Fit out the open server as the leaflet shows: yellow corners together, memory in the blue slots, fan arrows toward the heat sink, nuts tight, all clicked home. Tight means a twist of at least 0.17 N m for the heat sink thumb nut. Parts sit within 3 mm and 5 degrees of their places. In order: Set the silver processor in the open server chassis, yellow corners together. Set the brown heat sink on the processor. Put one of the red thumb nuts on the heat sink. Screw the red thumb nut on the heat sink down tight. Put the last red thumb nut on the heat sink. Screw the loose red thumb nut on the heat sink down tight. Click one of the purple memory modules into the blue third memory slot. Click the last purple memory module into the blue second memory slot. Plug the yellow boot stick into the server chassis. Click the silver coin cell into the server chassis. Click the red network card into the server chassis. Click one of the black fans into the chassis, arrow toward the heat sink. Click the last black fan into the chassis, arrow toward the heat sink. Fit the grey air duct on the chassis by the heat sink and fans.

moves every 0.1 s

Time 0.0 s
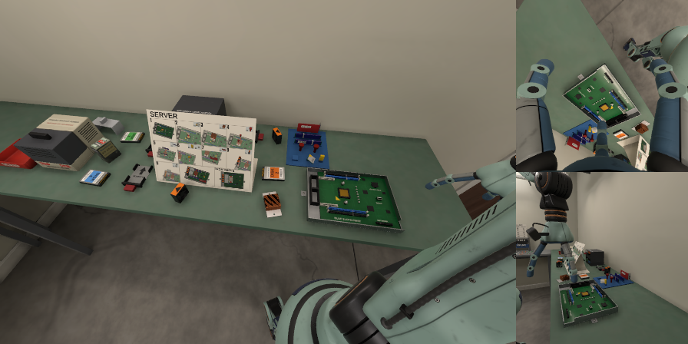C553 R637615312500600500404500472142t500418647i571541647m429541647e571512273

hold
R500498500
R500494500
R500493500
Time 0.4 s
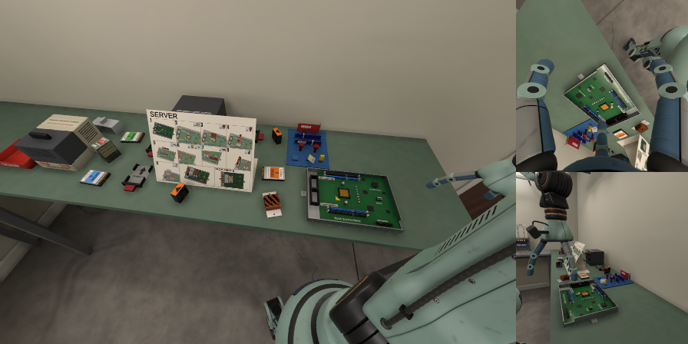C553 R637614312500600500404500472142t500418647i571541647m429541647e570512273

hold
hold
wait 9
R499501501t500501500i499500500m501500500
R493503508500502500500t500512500i490494500m510494500
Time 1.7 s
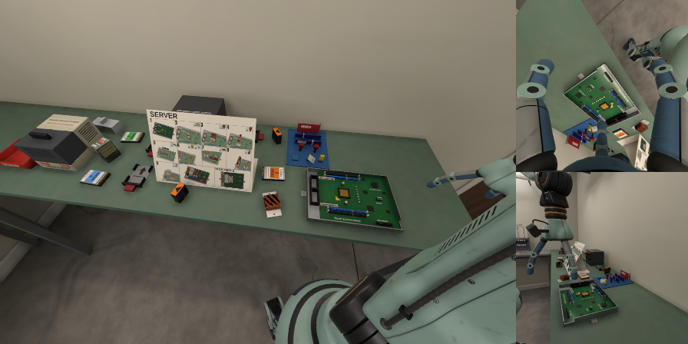C553 R636614313500600500404500473142t500419647i570540647m430540647e570512272

R486507518500505500500
R476512530500507500500t500511499i491495499m509495499
R469516539501510499500t500507499i491495499m509495499
R465518544501511499500t500506500i490495500m510495500
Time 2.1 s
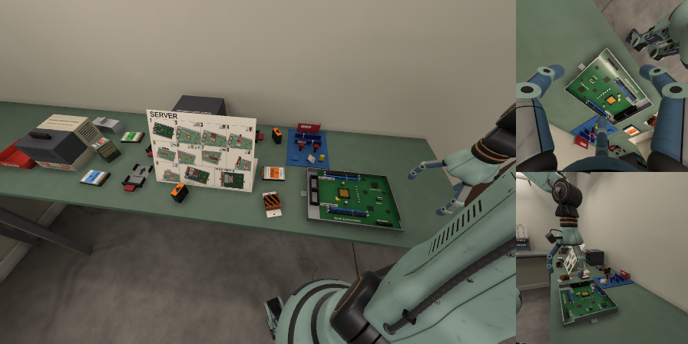C553 R625619326501600500401501485115t500433646i557533646m443533646e568513276

R464518545501511500500t500505500i490494500m510494500
R464518545501512500500t500506500i489494500m511494500
R464519545501512500500t500507500i490494500m510494500
R464519545501511500500t500508500i490494500m510494500
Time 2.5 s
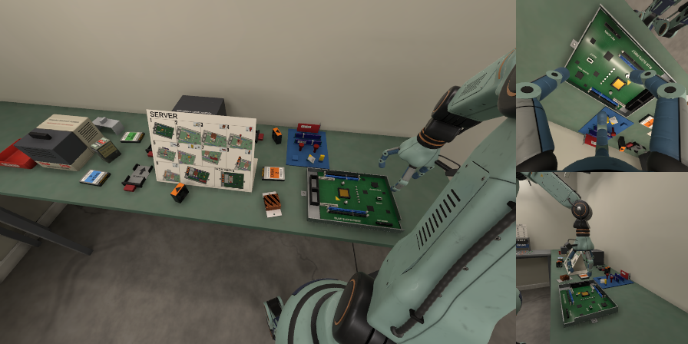C553 R610627345502600500400502502092t500441646i544526647m456526647e567516285

R464518546501511500500t500508500i490494496m510494496
R464518546501512500500t500509500i490494493m510494493
R464519545501512500500t500509500i489494488m511494488
R464519545501511500500t500510499i495497494m505497494
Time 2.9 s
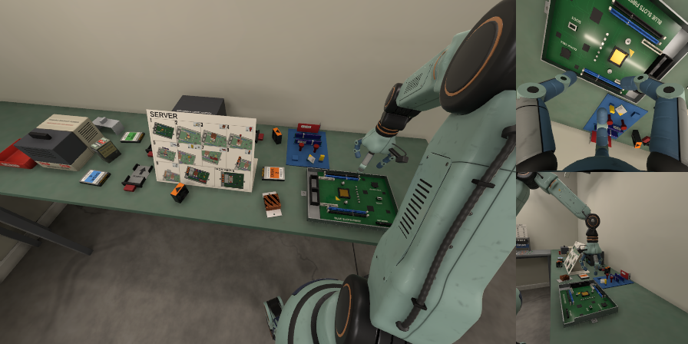C553 R594635365502600500402502519063t500452646i531518638m469518638e565522297

R464518545501511500500t500512493i496498494m504498494
R464518545501512500500t500512489i497498496m503498496
R464519545501512500500t500511488
R464519545501511500500t500512495i490494495m510494495
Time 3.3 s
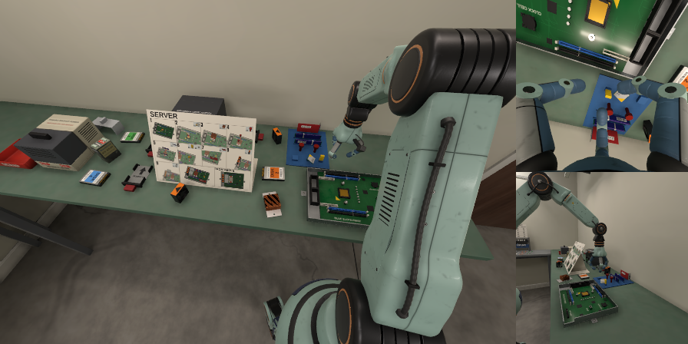C553 R578643384503600499407503536048t500467635i527516633m473516633e561532311

R465520544501511500500t500498502i500500499m500500499
R469527539501510500500t500499499
R476533531501508500500t500498497
R487533518501505500500i502501501m498501501
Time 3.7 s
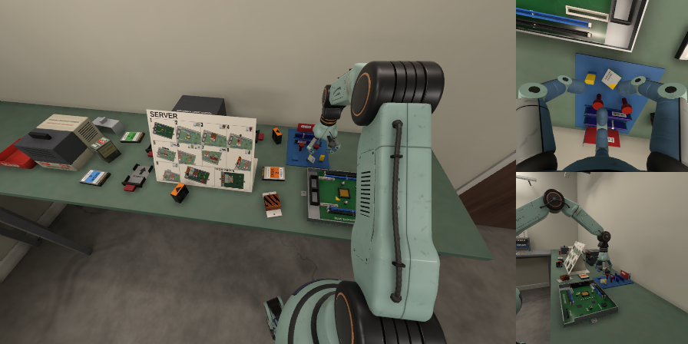C553 R566655399504600499412504548047t500468634i527516632m473516632e556546324

R495528507
R500515501
hold
R501500499
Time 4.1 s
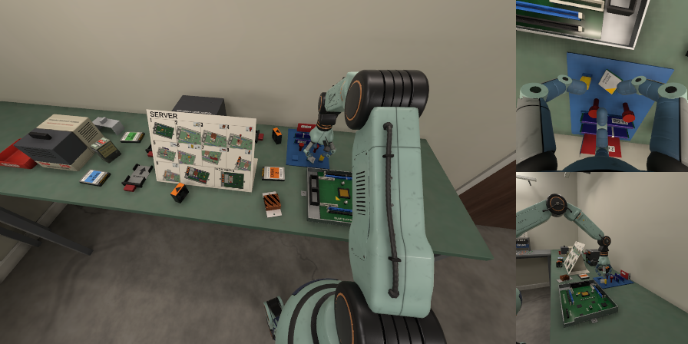C553 R565661400504600500413503549047t500468633i527516633m473516633e555550328

hold
R500501500
R498505499499499501500
R496510498498498502500
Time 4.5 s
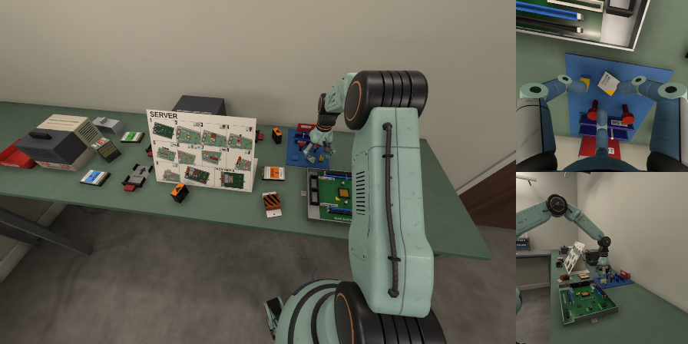C553 R565662399503600499412503548047t500468633i527516633m473516633e556551328

R497515499
R499517500
R500515500
R500511500
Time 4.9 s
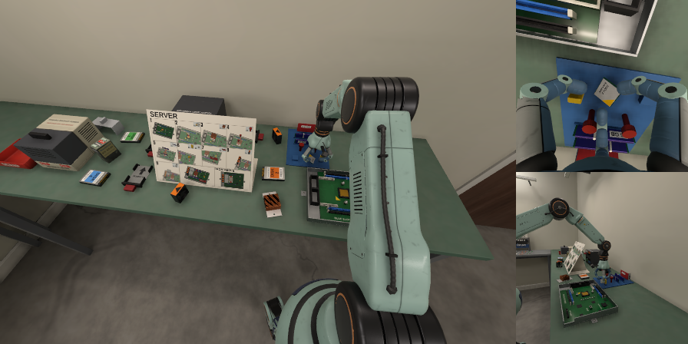C553 R564669399502600498412503547047t500468633i527516633m473516633e556555330

R500509500
R500508500
R500505500
hold
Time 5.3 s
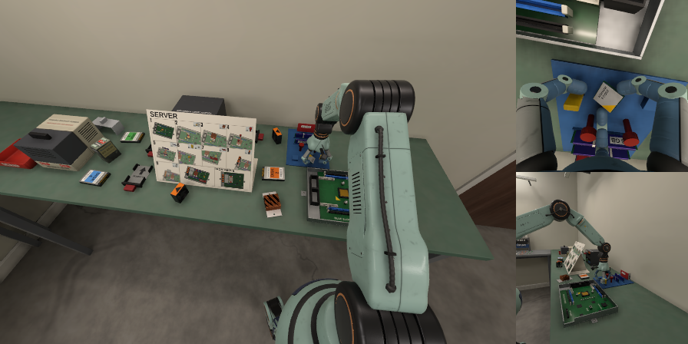C553 R564671399502600498412503547047t500468633i527516633m473516633e556556331

hold
Rt500504500i496498500m504498500
hold
Ri496498500m504498500
Rt500506500i501500500m499500500
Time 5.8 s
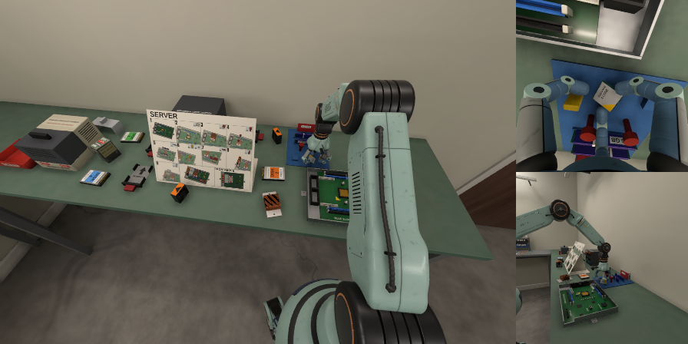C553 R564671399502600498412502547041t500472633i525514633m475514633e556556331

Rt500506500i501500500m499500500
Ri500501500
Rt500503500
Rt500502500
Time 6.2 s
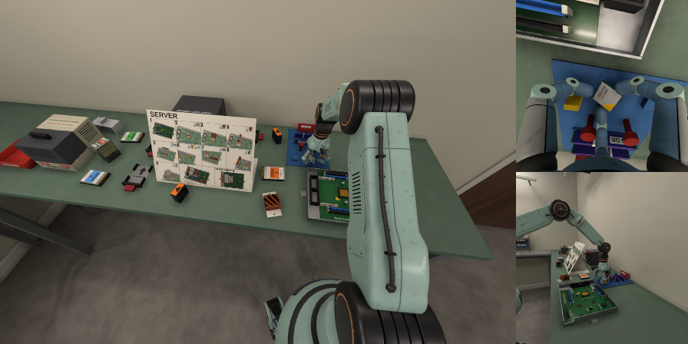C553 R564671399502600498412502547038t500478633i526515633m474514633e556556331

Rt500502500m501500500
Rt500502500
Rt500502500
Rt500502500
Rt500502500
hold
Rt500502500
hold
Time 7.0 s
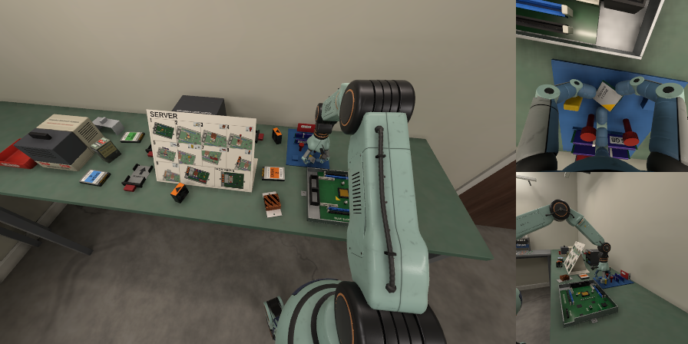C553 R564671399502600498412502547035t500483633i526515633m474514633e556556331

Rt500502500
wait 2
Rt500502500
hold
Rt500502500
Rt500502500
Rt500502500
Rt500502500
Rt500502500
Rt500502500
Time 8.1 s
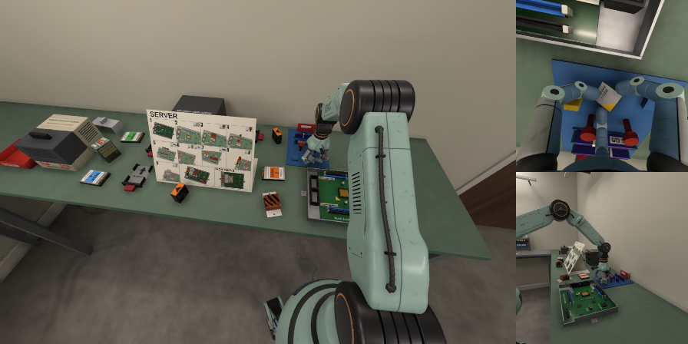C553 R564671399502600498412502547031t500488633i526515633m474514633e556556331

Rt500502500
Rt500503500
hold
Rt500503500
Rt500503500
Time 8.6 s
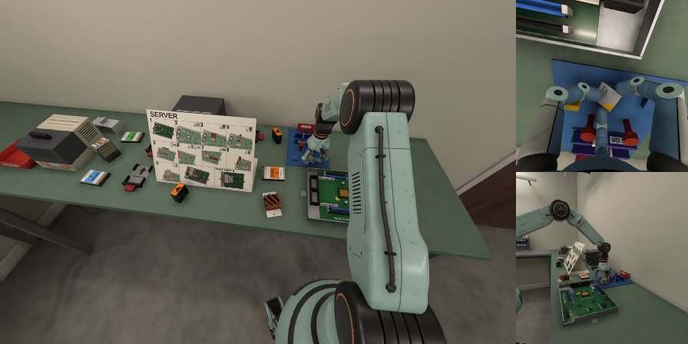C553 R564671399502600498412502547028t500492633i526515633m474514633e556556331

Rt500504500
Rt500500499i497498499m503499499
Rt500501498i494497497m506497497
Rt500502497i492495496m509496496
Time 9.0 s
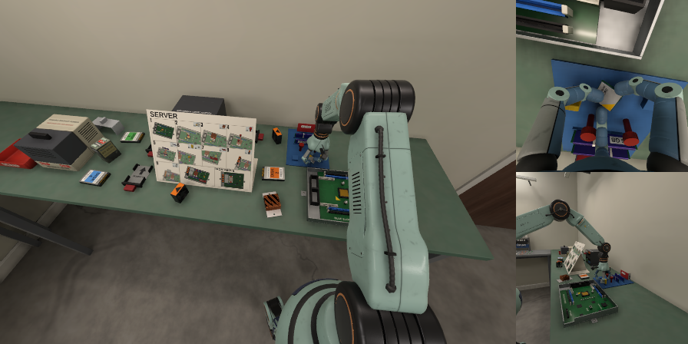C553 R564671399502600498412502547025t500494631i524513632m475513633e556556331

Rm508496496
hold
hold
hold
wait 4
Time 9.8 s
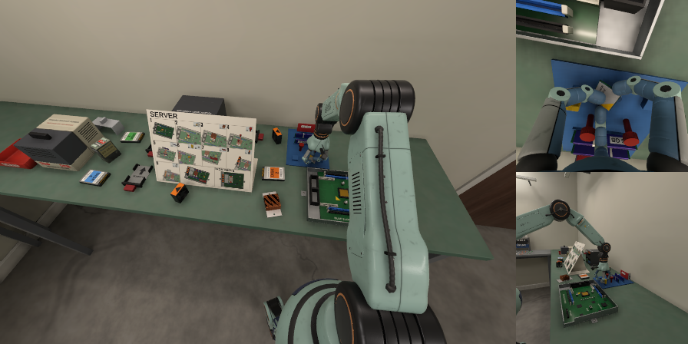C553 R564671399502600498412502547022t500497629i524511631m475512632e556556331

hold
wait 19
R500489500
R500477500
R500465499
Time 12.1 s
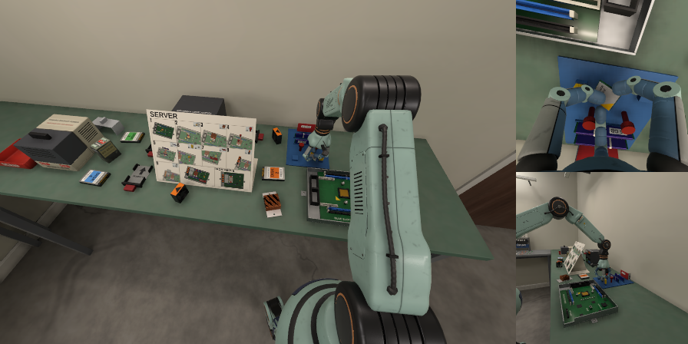C553 R564665399502600498412502547022t500497629i524511631m475512632e556554330

R500460499
R500464500
R500476500
R500488500
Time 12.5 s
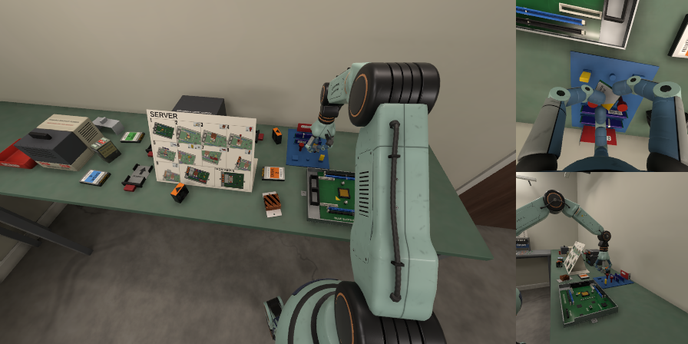C553 R564652399502600498412502547022t500497629i524511631m475512632e555546325

hold
hold
R500500500
hold
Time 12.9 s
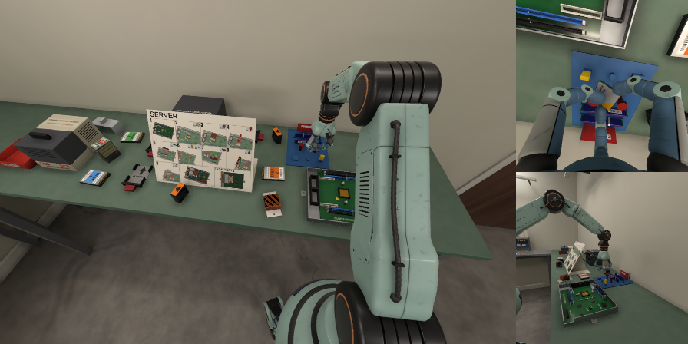C553 R564651399502600498412502547022t500497629i524511631m475512632e555546325

hold
hold
B500503497
B499507494
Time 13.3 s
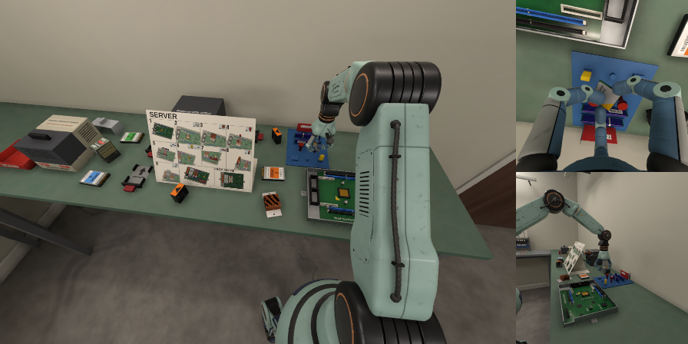C553 R564651399502600498412502547022t500497629i524511631m475512632e555546325

B498512490
B498517486
B497521482
B497525479
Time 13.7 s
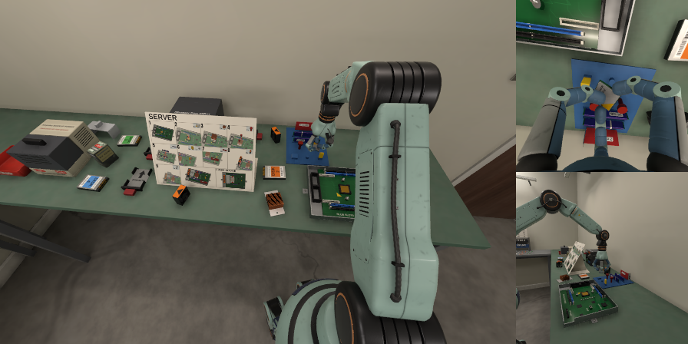C553 R564651399502600498412502547022t500497629i524511631m475512632e556546325

B497528476
B497531473
B496533471
B496535470
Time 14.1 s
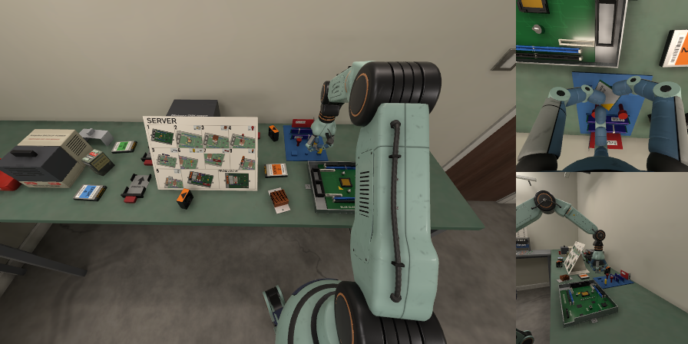C553 R564651399502600498412502547022t500497629i524511631m475512632e555546325

B496537469
B496538468
B496538467
B496538467
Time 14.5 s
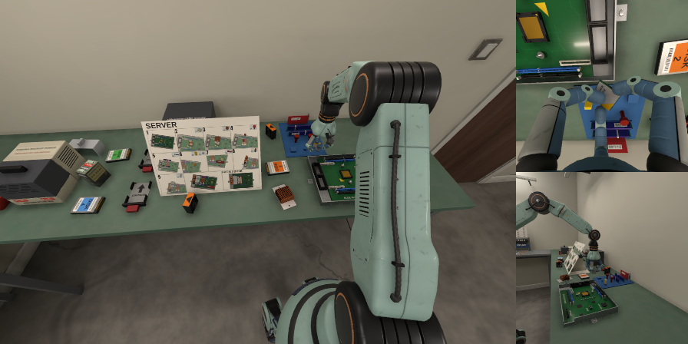C553 R564651399502600498412502547022t500497629i524511631m475512632e556546326

B495537468
B496535470
B496533471
B496531473
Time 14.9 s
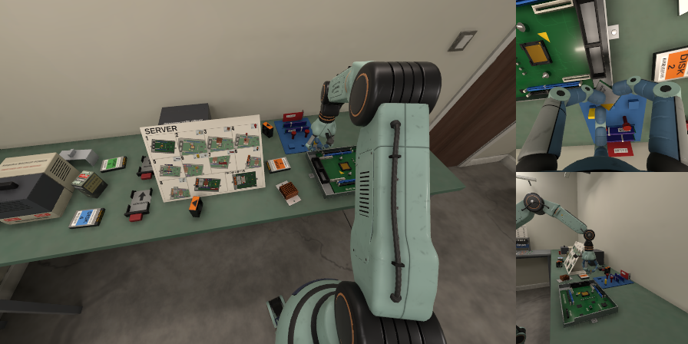C553 R564651399502600498412502547022t500497629i524511631m475512632e556546326

B497528477
B497525480
B498521482
B498516486
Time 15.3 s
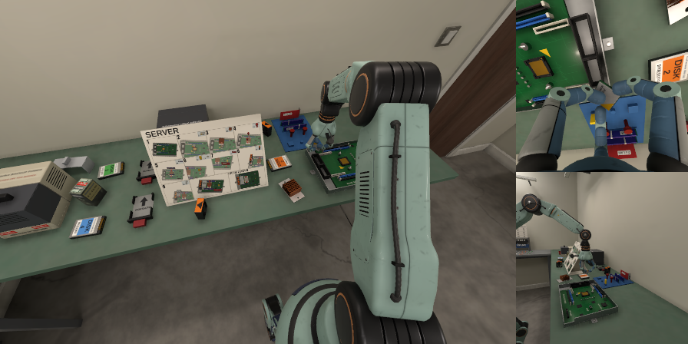C553 R564651399502600498412502547022t500497629i524511631m475512632e556546325

B498512489
B499507493
hold
hold
